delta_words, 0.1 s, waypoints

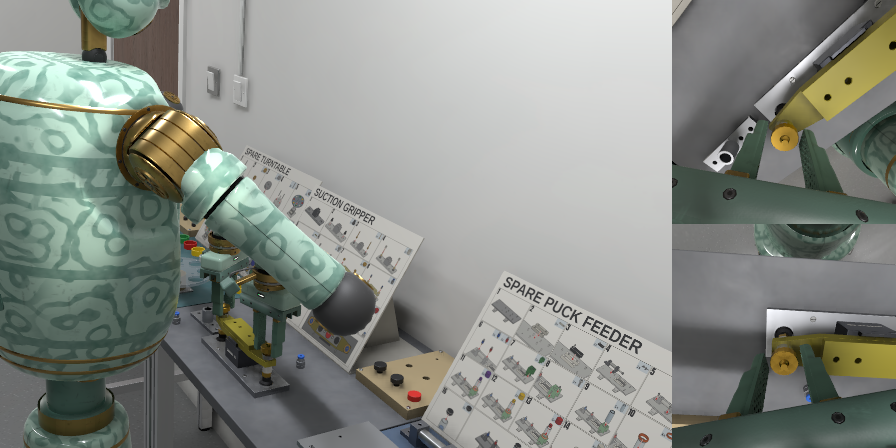R -77 655 1334, 0 100 0, -74 0 67, 34. L -181 655 1505, 0 100 0, -40 0 -91, 34. Base. Camera 741, 2 30 96, 100 -7 0

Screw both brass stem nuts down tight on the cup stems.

R up 1 ccw 43 L right 0 ccw 42 B500500500
